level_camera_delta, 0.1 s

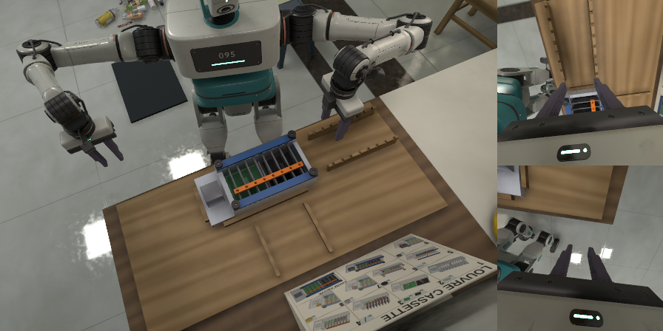R -479 857 461, 0 100 0, -92 0 -39, 39. L 189 827 531, 0 100 1, 39 0 -92, 70. Base. Camera 1006, -6 89 44, 100 7 0

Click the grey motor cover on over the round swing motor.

done
